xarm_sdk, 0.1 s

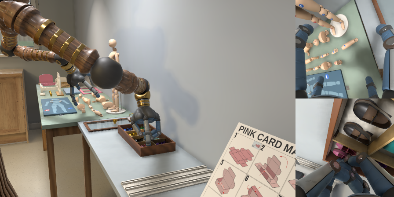R 647 -180 34, -2 -47 -88, 96 -25 11, 0, tips 0 35 114, -9 0 159, 0 -8 137, -19 0 179. L 447 467 180, 52 35 -78, 45 -89 -10, 195, tips 0 110 179, 110 0 179, 0 -110 179, -110 0 179. Base. Camera 278 -1301 500, 30 93 -21, 95 -31 0
right.set_servo_cartesian([647.4, -180.0, 33.8, 173.0, 27.2, 72.3])
right.set_gripper_position(0)
right.move_thumb(0.0, 35.1, 113.7)
right.move_index(-9.1, -0.5, 158.8)
right.move_middle(0.3, -8.0, 137.5)
right.move_ring(-19.0, -0.4, 178.6)
left.set_servo_cartesian([447.2, 467.3, 179.9, -172.7, -38.1, 22.5])
left.set_gripper_position(850)
left.move_thumb(0.0, 109.7, 178.8)
left.move_index(109.8, 0.0, 178.8)
left.move_middle(0.0, -109.8, 178.8)
left.move_ring(-109.8, 0.0, 178.8)
base.move(0.0, 0.0, 0.0)

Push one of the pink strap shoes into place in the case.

right.set_servo_cartesian([647.3, -177.2, 33.1, 173.0, 26.9, 72.4])
right.move_thumb(0.0, 34.1, 119.8)
right.move_index(-20.6, 0.4, 146.1)
right.move_middle(-0.1, -15.8, 127.8)
right.move_ring(-21.7, 0.1, 179.5)
left.set_servo_cartesian([447.2, 466.9, 180.1, -172.6, -38.1, 22.4])
